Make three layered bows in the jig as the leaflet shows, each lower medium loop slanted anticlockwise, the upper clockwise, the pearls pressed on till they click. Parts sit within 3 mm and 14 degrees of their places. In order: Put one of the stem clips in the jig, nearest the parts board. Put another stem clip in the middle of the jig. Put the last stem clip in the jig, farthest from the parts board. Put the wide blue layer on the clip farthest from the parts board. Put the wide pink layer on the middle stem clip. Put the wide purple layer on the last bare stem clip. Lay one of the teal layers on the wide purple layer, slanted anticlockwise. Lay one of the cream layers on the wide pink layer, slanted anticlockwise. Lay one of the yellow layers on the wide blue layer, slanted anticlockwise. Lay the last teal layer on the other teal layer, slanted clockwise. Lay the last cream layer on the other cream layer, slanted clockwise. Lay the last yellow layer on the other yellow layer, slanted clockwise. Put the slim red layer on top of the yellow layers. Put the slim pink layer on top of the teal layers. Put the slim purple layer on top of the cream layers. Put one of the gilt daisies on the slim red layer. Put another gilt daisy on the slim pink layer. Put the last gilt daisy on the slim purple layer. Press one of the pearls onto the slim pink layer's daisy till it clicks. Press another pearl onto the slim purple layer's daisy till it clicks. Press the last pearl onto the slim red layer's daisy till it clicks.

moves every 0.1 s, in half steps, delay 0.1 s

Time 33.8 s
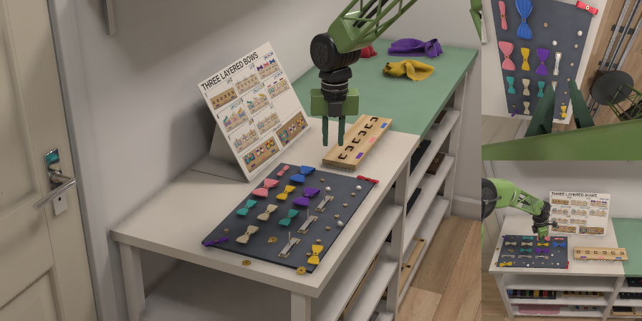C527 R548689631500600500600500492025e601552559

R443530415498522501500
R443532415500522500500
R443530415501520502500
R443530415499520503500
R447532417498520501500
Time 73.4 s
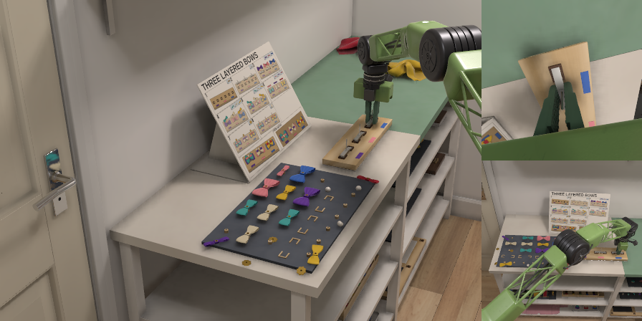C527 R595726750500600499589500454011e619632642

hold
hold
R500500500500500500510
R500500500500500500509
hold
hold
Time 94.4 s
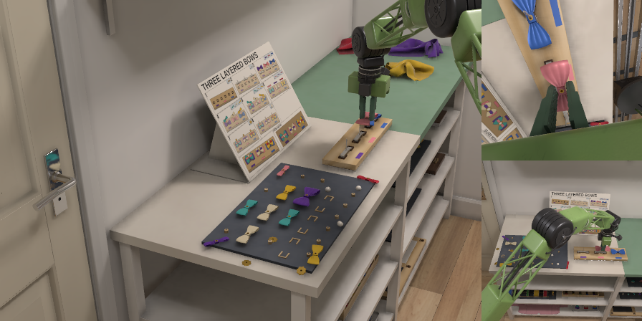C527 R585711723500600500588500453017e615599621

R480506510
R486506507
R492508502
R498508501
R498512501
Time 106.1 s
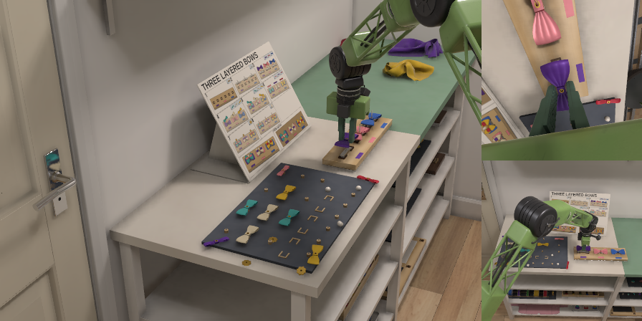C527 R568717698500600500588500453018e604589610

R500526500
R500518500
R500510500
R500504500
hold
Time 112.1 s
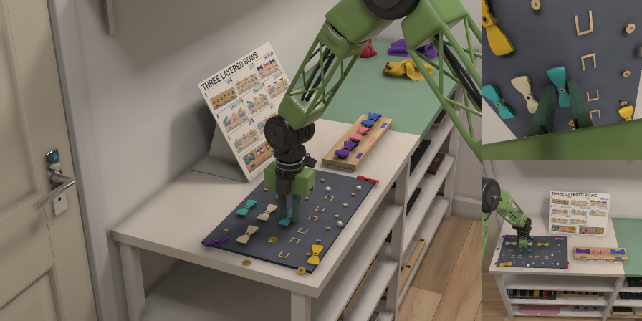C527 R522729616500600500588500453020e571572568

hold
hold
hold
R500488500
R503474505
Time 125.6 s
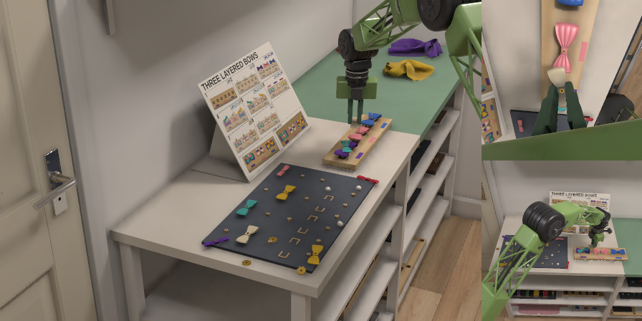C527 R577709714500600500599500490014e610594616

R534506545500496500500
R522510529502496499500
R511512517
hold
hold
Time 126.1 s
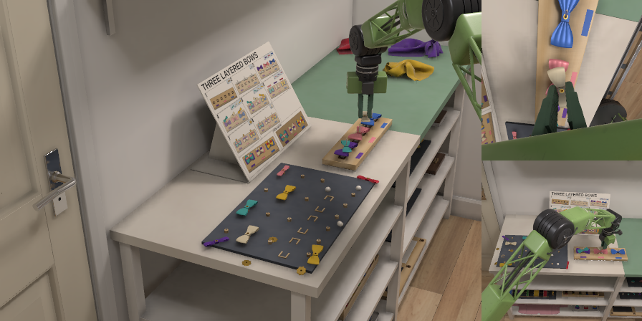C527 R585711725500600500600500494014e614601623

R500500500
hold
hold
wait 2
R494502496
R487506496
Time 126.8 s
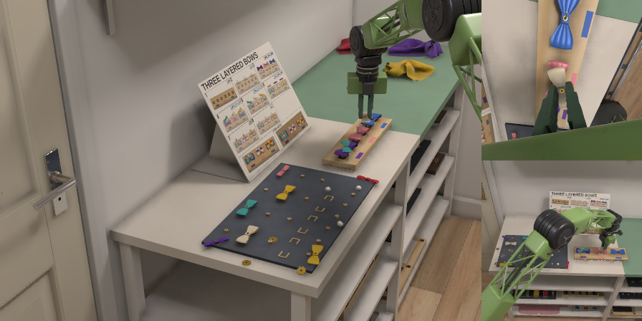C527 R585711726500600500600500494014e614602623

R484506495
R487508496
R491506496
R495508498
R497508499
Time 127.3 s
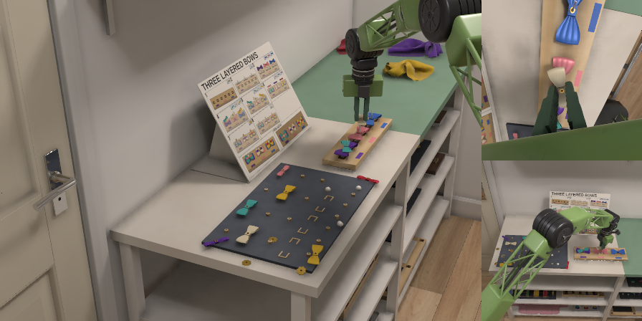C527 R582713724500600500600500494014e612602623

R500512500
R500514500
R500516500
R500510500
hold
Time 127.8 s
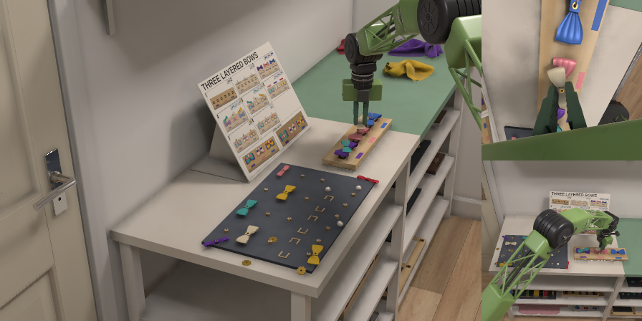C527 R582716724500600500600500494014e612604624

hold
R500500500
R500502500
R500508500
R500514500
R500518500
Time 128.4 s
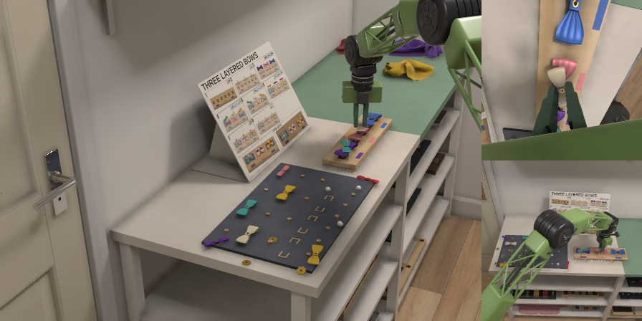C527 R582718724500600500600500494014e612604624

R500518500
R500514500
R500508500
R500504500
hold
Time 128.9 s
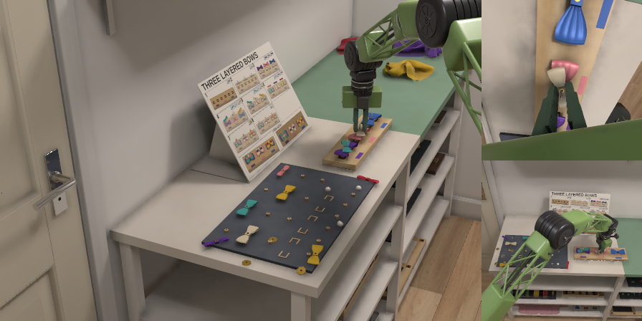C527 R582721724500600500600500494014e611606625

hold
hold
R500500500500500500510
R500500500500500500509
hold
hold
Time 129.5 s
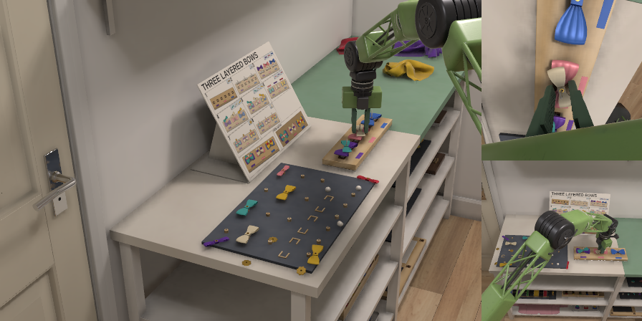C527 R582721724500600500600500494023e611606626

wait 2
R500490500
R500476500
R500462500
R495458496
R478462471500504500500
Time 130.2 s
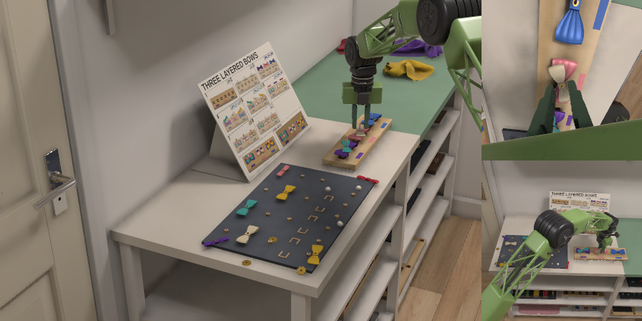C527 R582717724500600500600500494023e612604624

R457474443500510500500
R442486426500512500500
R437494420500512500500
R434500415498514501500
R436502414498514501500
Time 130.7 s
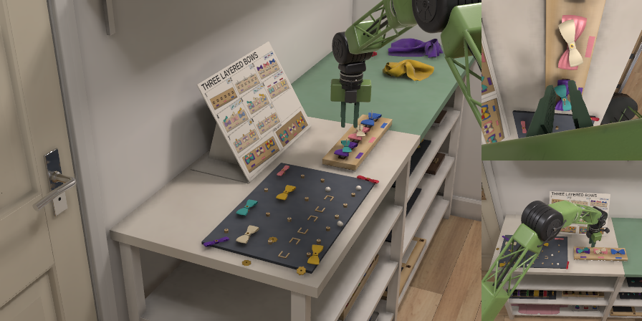C527 R570711709500600501599500485023e606592613

R435504416500512500500
R434504415500512500500
R434502415498514501500
R437502416498514501500
R435504416498512501500
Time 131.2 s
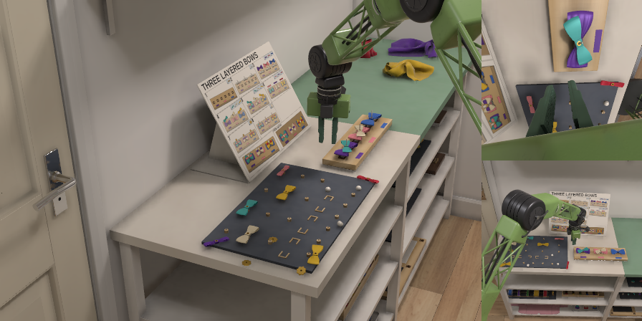C527 R551712685500600501596500473023e595583600

R434504415500512500500
R434506415500514500500
R437506416498514501500
R439510421498512501500
R444518425497510499500
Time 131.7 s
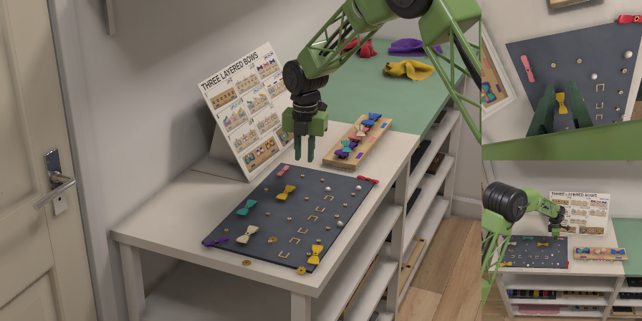C527 R533713662500600501592501460023e585577587

R454524440499510498500
R467528456500508500500
R481526476
R491522491498502501500
R498512496
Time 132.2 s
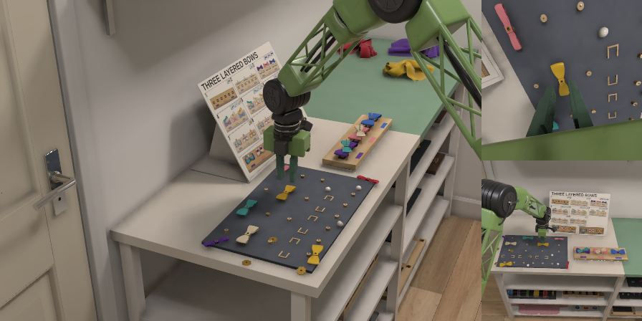C527 R522719647500600500589500454023e576578581

hold
hold
hold
hold
R501516502
R501532502502498499500
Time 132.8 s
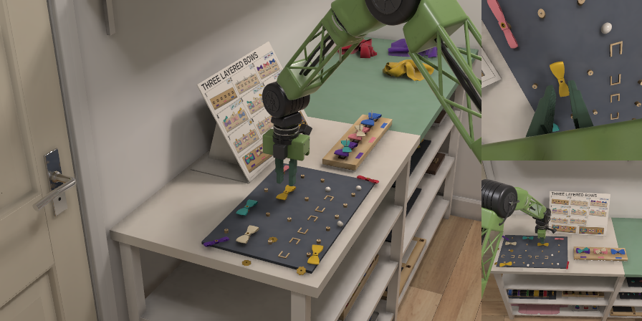C527 R522721647500600500588500453023e576578582

R500534500
R499524498
R500516500
R500512500
hold
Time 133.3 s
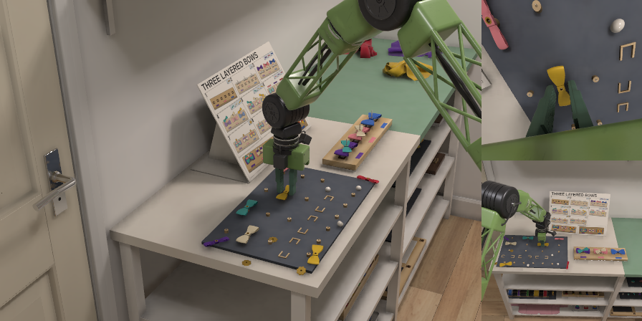C527 R522728647500600500589500454023e573582584

hold
hold
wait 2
R500500500501500502476
hold
hold
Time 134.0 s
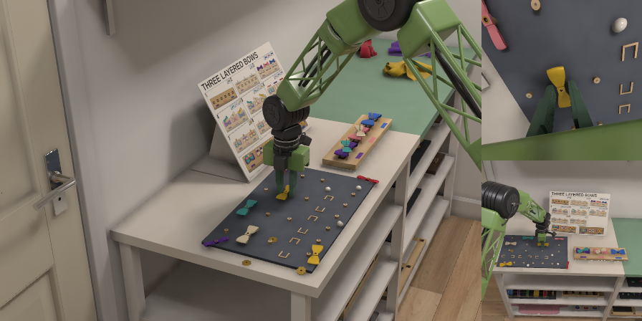C527 R522729647500600501589501454022e573582584

hold
hold
hold
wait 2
R500488500
R503474505
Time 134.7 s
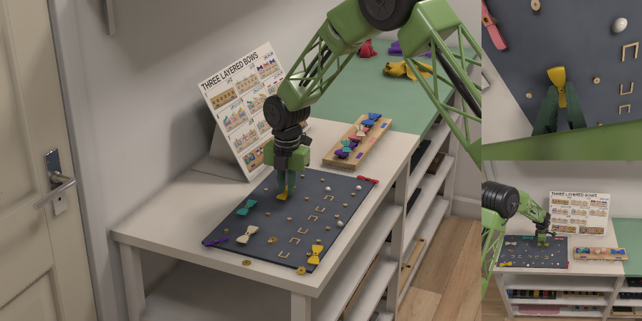C527 R522729647499600501589501454014e573582584

R518466531500496500500
R534468559499492498500
R548474577499490498500
R553480585500490500500
R557486590500490500500
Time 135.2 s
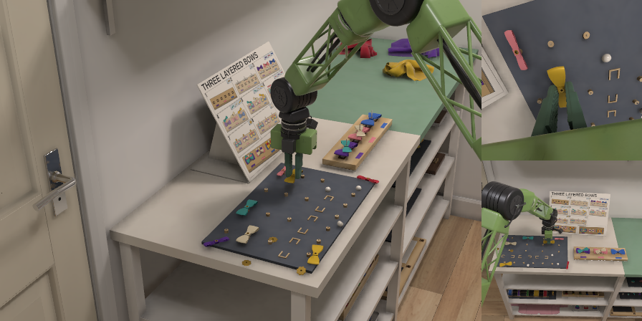C527 R529721658500600500591500458014e580581588

R557486590500490500500
R554486589500490500500
R554488589502490499500
R555490591502490499500
R557486590500490500500
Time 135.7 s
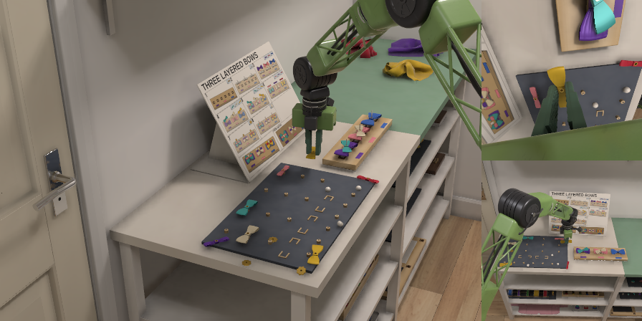C527 R544717683500600500595500467014e590586601

R557486590500490500500
R554490589502490499500
R554488589503490501500
R555488591501490502500
R555488591500490500500
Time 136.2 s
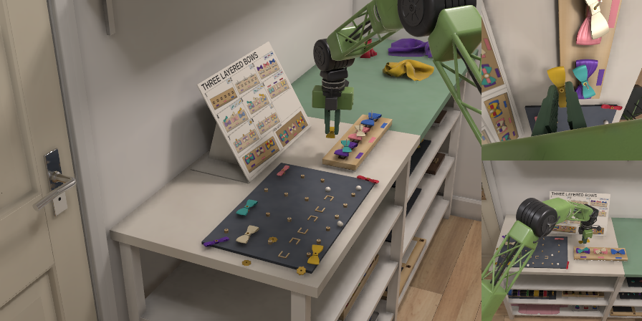C527 R560713708500600500597500477014e600596614

R554490589502490499500
R557488590502490499500
R555490591502490499500
R552494588500490500500
R549494578500490500500
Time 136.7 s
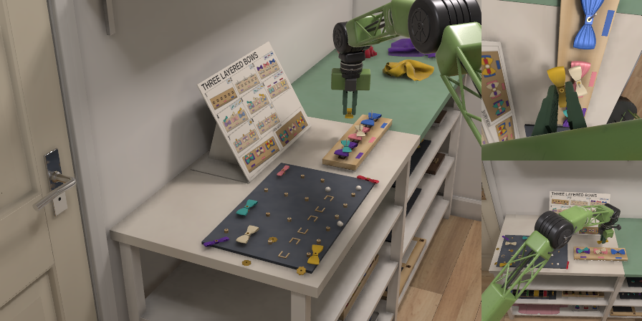C527 R576710733500600500599500487014e609611628

R541502567502492499500
R532506553502494499500
R520512535
R511512517
R504506507
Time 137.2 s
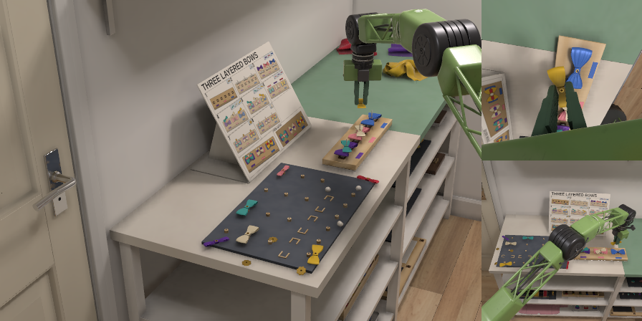C527 R586710750500600500600500493014e614628639

hold
hold
hold
hold
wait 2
R517504498
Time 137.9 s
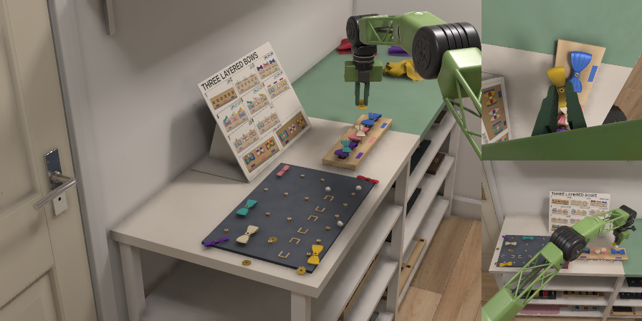C527 R586711750500600500600500493014e614629640

R532506497
R537504497
R529506496
R519506497500498500500
R511506499
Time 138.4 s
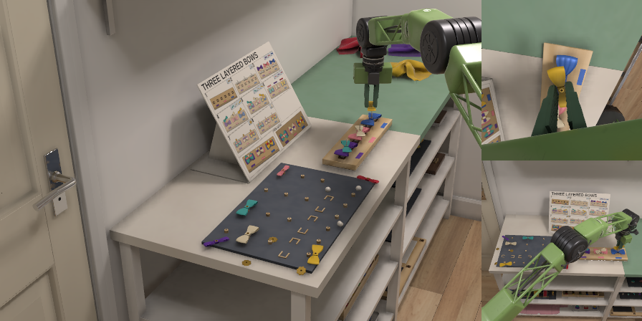C527 R594712750500600500600500493014e619626639

R504510500
R503512501
R500516500
R500516500
R500510500
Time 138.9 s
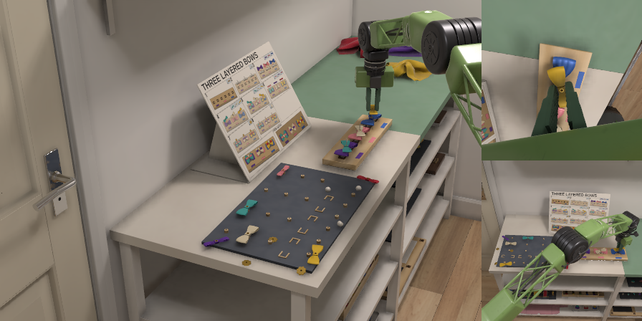C527 R595716750500600500600500494014e619626640

hold
hold
hold
R500508500
R500516500
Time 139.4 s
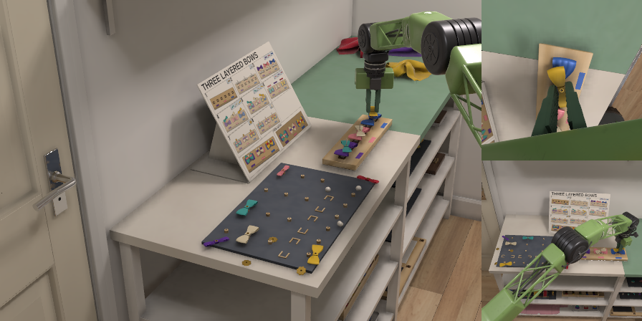C527 R595717750500600500600500494014e619627640

R498520501
R500518500
R500512500
R500508500
hold
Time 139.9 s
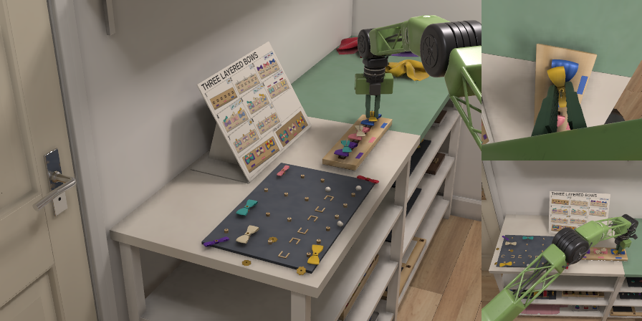C527 R595721750500600500600500494014e619628640

hold
hold
R500500500500500500510
R500500500500500500509
hold
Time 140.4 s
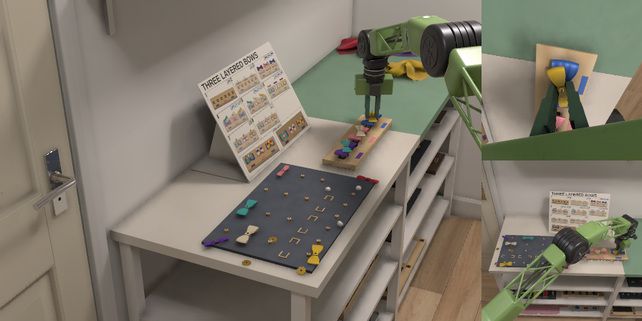C527 R595721750500600500600500494022e619628641

hold
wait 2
R500490500
R500476500
R500462500
R497458495
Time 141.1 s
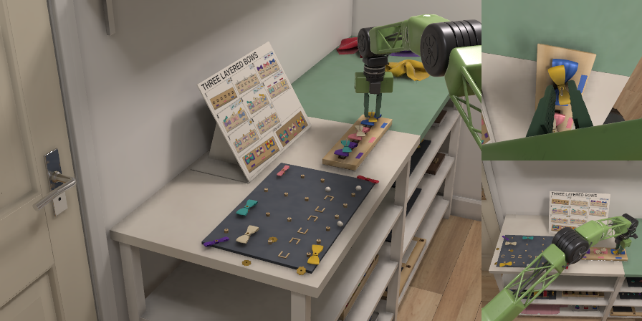C527 R595719750500600500600500494023e619628640

R477464473500504500500
R455474447500506500500
R441486429500508500500
R437494420500508500500
R434502419500508500500
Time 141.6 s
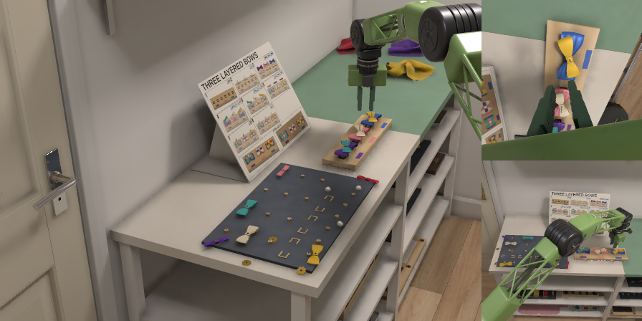C527 R586711739500600501599500490023e615614632

R432502420500508500500
R432504420498508501500
R434504419498508501500
R434504419498508501500
R433502417498508501500
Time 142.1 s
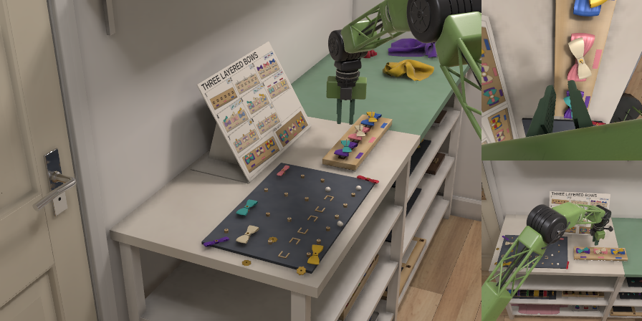C527 R568712717500600501598500482023e604599619

R433504417500508500500
R432504420500508500500
R432504420498508501500
R434504419497508499500
R434504419500508500500
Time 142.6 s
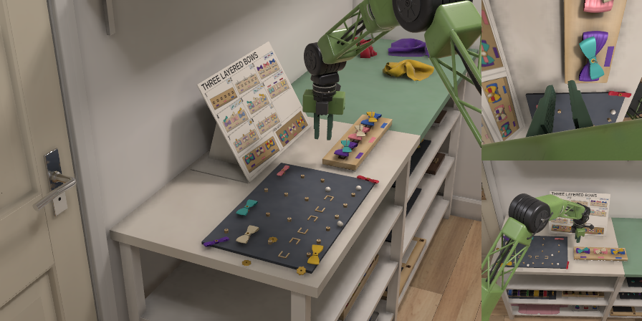C527 R549713694500600500597500474023e594590606

R434506419500508500500
R434504419498508501500
R434504419498508501500
R434504419500508500500
R432504420500508500500
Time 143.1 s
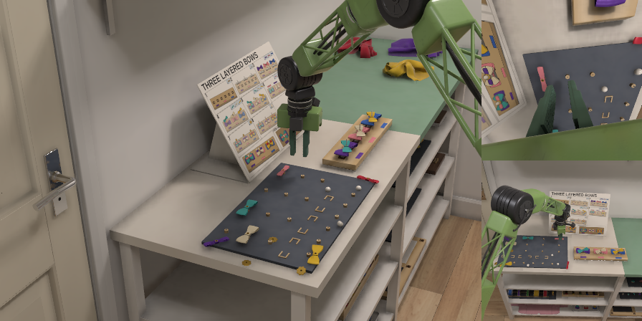C527 R531714672500600500594500467023e583584593

R432504420498508501500
R434504419498508501500
R434506419500508500500
R434506419500508500500
R437510425498508501500
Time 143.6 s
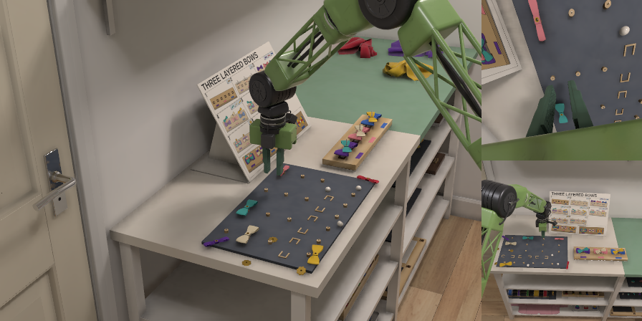C527 R512716649500600501591500459023e572580581

R442510431498508501500
R452512441500506500500
R463514454500504500500
R476514472498504501500
R488516486
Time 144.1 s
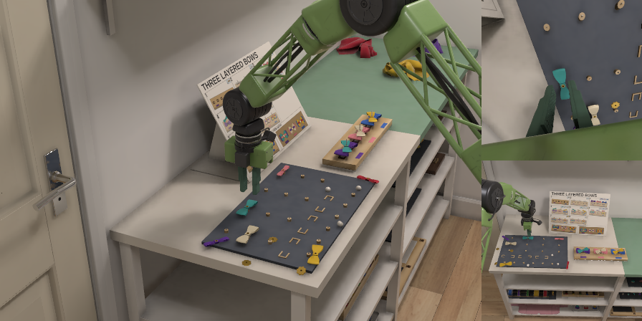C527 R498719631500600500589500454023e562580572

R495510494
hold
hold
hold
hold
R502516499502498499500
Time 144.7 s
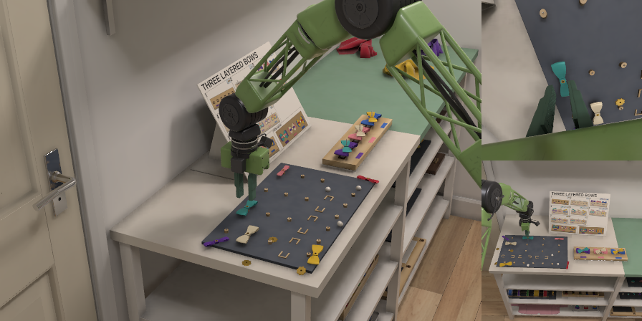C527 R496721629500600500588500453023e561581571

R504532498
R502534499
R502524499
R502516499
R500510500
